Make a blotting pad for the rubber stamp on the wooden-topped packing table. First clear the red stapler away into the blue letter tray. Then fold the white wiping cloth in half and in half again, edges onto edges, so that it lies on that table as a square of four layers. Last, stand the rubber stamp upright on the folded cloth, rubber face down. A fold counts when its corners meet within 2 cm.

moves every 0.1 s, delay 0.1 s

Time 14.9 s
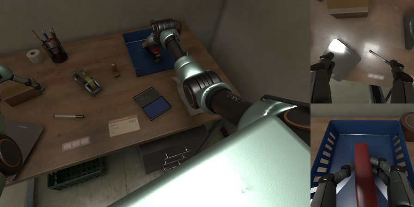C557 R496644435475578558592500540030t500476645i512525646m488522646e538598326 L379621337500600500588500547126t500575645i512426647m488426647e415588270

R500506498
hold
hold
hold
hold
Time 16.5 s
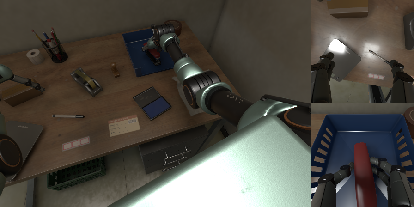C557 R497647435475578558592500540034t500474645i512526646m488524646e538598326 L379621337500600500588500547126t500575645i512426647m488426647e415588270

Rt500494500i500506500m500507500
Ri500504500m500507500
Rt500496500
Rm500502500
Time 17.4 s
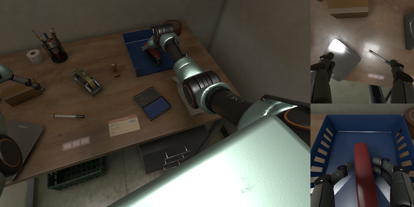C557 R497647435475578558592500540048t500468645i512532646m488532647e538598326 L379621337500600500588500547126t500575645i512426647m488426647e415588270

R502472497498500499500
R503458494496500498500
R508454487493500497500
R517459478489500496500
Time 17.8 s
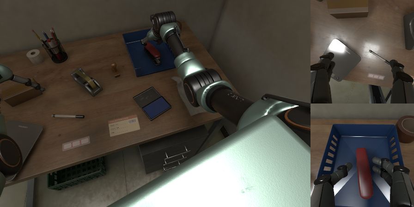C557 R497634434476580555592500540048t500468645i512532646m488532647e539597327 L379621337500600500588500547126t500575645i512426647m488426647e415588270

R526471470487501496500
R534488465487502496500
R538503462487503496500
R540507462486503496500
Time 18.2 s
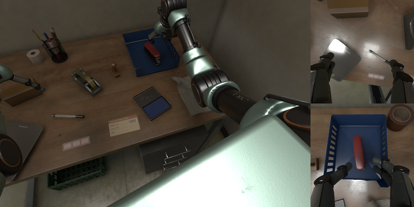C557 R509625421482590540592501538048t500468645i512532646m488532647e545598327 L379621337500600500588500547126t500575645i512426647m488426647e415588270

R540508461486503495500
R539508461486503495500
R539508462487503495500
R538507463487502496500
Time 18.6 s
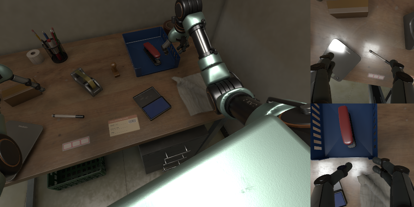C557 R525629405490597523594502534048t500468645i512532646m488532647e557603324 L379621337500600500588500547126t500575645i512426647m488426647e415588270

R531506470489502496500
R522504478492502497500
R512502487495501498500
R505500493
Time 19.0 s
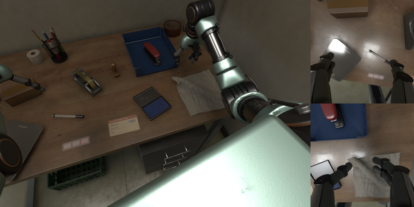C557 R537631394495599511595502531048t500468645i512532646m488532647e568604321 L379621337500600500588500547126t500575645i512426647m488426647e414588270

hold
R501499498
hold
hold
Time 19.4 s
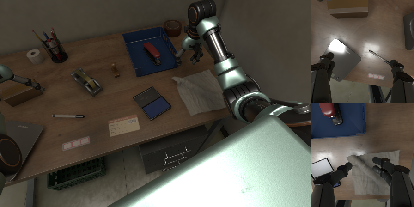C557 R538631393495599509595502531048t500468645i512532646m488532647e570604320 L379621337500600500588500547126t500575645i512426647m488426647e415588270

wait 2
R499499498
hold
R499500499
hold
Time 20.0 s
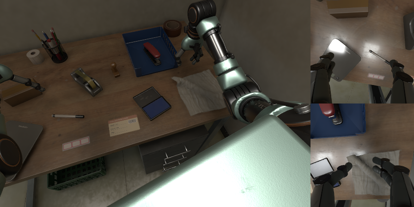C557 R538631393495599509595502531048t500468645i512532646m488532647e570604320 L379621337500600500588500547126t500575645i512426647m488426647e415588270

hold
hold
R507502499t500504500i500492500m500492500
R516507500499499499500i500490500m500490500
R526513502498499499500t500504500i500495500m500495500
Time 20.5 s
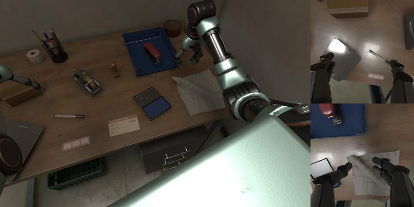C557 R539632393495599509595502531045t500468645i512530647m488531647e570604320 L379621337500600500588500547126t500575645i512426647m488426647e415588270

R533517503497498499500t500504500i500496500m500495500
R537519504497498498500t500504500
R538519504497498498500t500504500
R537519504497497498500t500502500i500498500
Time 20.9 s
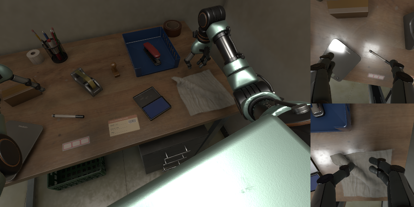C557 R551639395497600505594501533032t500474645i512523647m488523647e578602319 L379621337500600500588500547126t500575645i512426647m488426647e415588270

R535519503497497498500t500505499i500495499m500496499
R530520502498498498500t500501500i500499500m500499500
R522519502499499498500i500501500m500501500
R512517500499499498500
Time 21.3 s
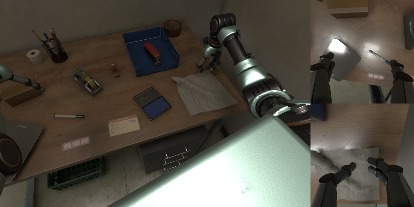C557 R566648397500600500593500537025t500478645i512520646m488520646e583600319 L379621337500600500588500547126t500575645i512426647m488426647e415588270

R504515499
R500514499500500498500
R499511498
R499506498
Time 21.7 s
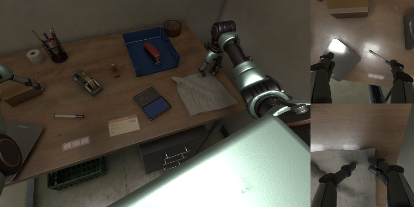C557 R570656397502600499593499538028t500477645i512522646m488522646e581601319 L379621337500600500588500547126t500575645i512426647m488426647e415588270

hold
hold
Rt500500501
hold
R500501499
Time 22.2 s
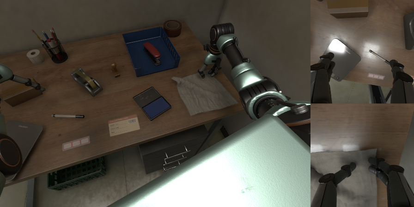C557 R569657398502600499593498538028t500477645i512522646m488522646e581601319 L379621338500600500588500547126t500575645i512426647m488426647e415588271

R500502499
hold
hold
R503502502
R505501506500501499500
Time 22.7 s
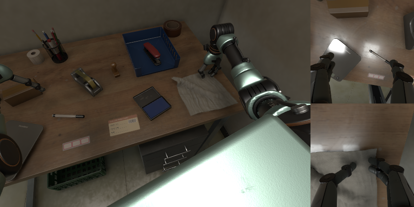C557 R569657398502600499593498538028t500477645i512522646m488522646e581601319 L379621338500600500588500547126t500575645i512426647m488426647e415588271

R506501509500502499500
R506501509
R507501509500501500500
R507501509500501500500
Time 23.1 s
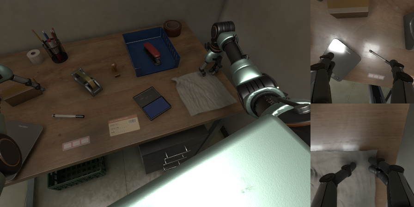C557 R571657401502600499593498536028t500477646i512522646m488522646e578599322 L379621338500600500588500547126t500575645i512426647m488426647e415588271

R506501509500502499500
R505501508
R503501505
hold
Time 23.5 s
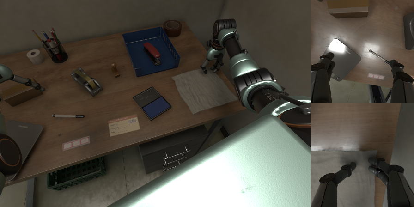C557 R574657405502600498594499534028t500477646i512522646m488522646e575595327 L379621338500600500588500547126t500575645i512426647m488426647e415588271

hold
hold
R500493498501500500500
R501484496501500501500
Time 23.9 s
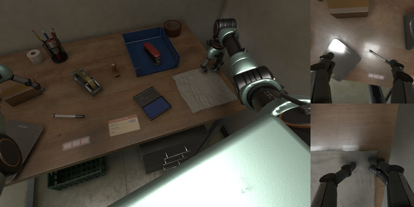C557 R574657406502600499594498534028t500477646i512522646m488522646e575594327 L379621338500600500588500547126t500575645i512426647m488426647e415588271

R507477488501501502500
R513476477
R518483466501500501500
R520490461
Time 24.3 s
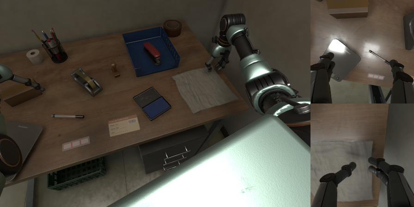C557 R578649400501600500594499534028t500477646i512522646m488522646e584596321 L379621337500600500588500547126t500575645i512426647m488426647e415588270

R516495467500499500500
R509496480
R504498489
R502499494
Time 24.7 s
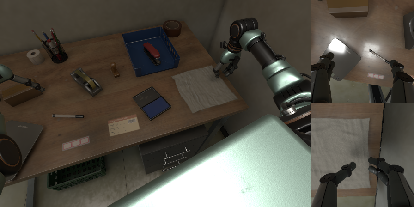C557 R583647389501600501594499535028t500477646i512522646m488522646e601593311 L379621338500600500588500547126t500575645i512426647m488426647e414588271

hold
hold
hold
hold
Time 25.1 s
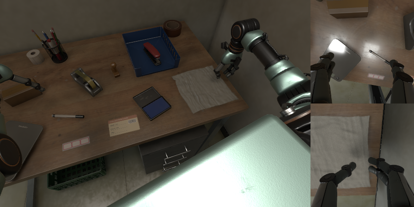C557 R584647388500600500594499535028t500477646i512522646m488522646e603592310 L379621338500600500588500547126t500575645i512426647m488426647e414588270

R500506498499500499500
R499514498498499499500
R499518498499499499500
R500517498
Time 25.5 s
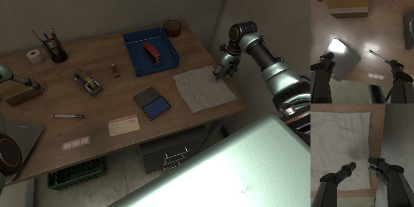C557 R584651388501600498594499535028t500477646i512522646m488522646e601594310 L379621338500600500588500547126t500575645i512426647m488426647e414588270

R500514498
R500511498
R500505498
R500501498
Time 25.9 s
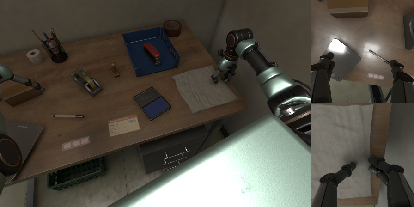C557 R584657388502600499593499536028t500477646i512522646m488522646e598597310 L379621338500600500588500547126t500575645i512426647m488426647e414588271

hold
hold
Rt500504500i500496500m500496500
R500500499t500505500
Rt500505500i500496500m500496500
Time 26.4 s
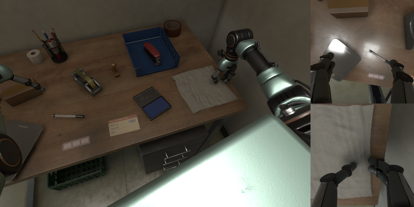C557 R584657388501600499593499536026t500478646i512521646m488521646e599597310 L379621338500600500588500547126t500575645i512426647m488426647e415588271

Rt500505500i500496500m500495500
Rt500505500i500496500
Rt500505500i500496500m500495500
Rt500505500i500496500m500495500
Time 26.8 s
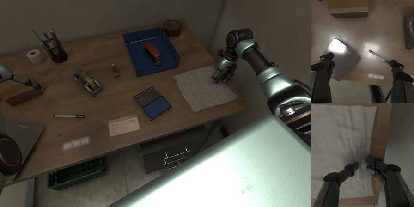C557 R584657388502600499593499536013t500485645i512516646m488515646e598597310 L379621338500600500588500547126t500575645i512426647m488426647e415588271

Rt500505500i500496500m500495500
Rt500505500i500496500m500495500
Rt500505500i500496500m500495500
Rt500505500i500496500m500495500
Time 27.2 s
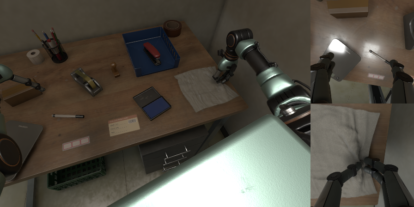C557 R584657388502600499593499535003t500491645i512511646m488510647e598597310 L379621338500600500588500547126t500575645i512426647m488426647e415588271

Rt500505500i500496500m500495500
Rt500505500i500496500m500495500
R500500498t500504500i500496500m500494500
Ri500495500m500494500
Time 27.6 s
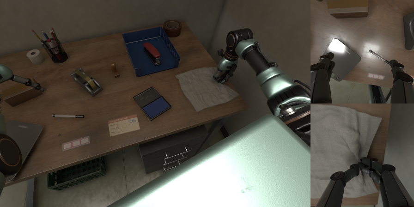C557 R584657388502600499593499535000t500496646i512508647m488506647e598597310 L379621338500600500588500547126t500575645i512426647m488426647e415588271

Ri500495500
Rt500502499i500494499m500497498
Rt500505498i500496498m500495498
Rt500509496i500494497m500492496
Rt500513493i500491495m500489495
R499500498
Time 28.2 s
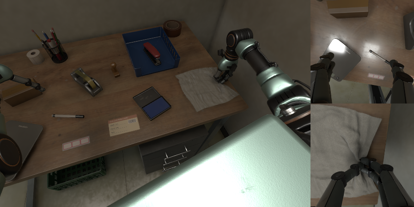C557 R584657388502600499593499535000t500496646i512505647m488504648e598597310 L379621338500600500588500547126t500575645i512426647m488426647e415588271

R497494497t500510495
R495487496500500501500
R494482496m500491496
R494483495501500501500
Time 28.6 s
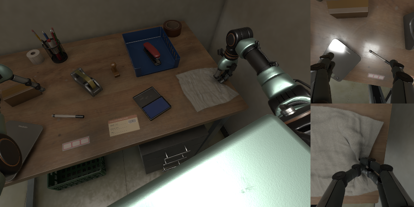C557 R583655387501600499593499536000t500500644i512503646m488501647e599596310 L379621338500600500588500547126t500575645i512426647m488426647e414588270

R495489496
R499495498500500501500i500493497
hold
R500499499t500495501i500501501m500503500
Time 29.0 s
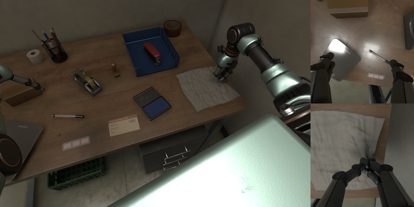C557 R581651387500600499593500536000t500500644i512503646m488501647e601594310 L379621338500600500588500547126t500575645i512426647m488426647e414588271

hold
hold
Rt500498501i500499500m500500499
hold
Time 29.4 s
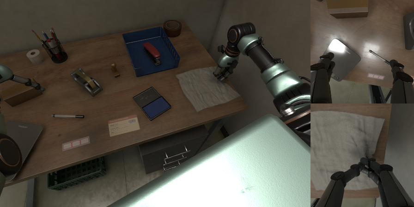C557 R581651387500600499593501536000t500498644i512503646m488502646e601594310 L379621338500600500588500547126t500575645i512426647m488426647e414588270

Rt500498501i500501500m500501500
Rt500497501m500502501
hold
Rt500497500m500502500
hold
Rm500501500
Rt500499500i500500499
Rt500497500i500501500m500502500
R500498498t500490501i500509501m500510501
R501498498t500480502i500516501m500516501
R502498498500500499500t500478502i500520501m500520501
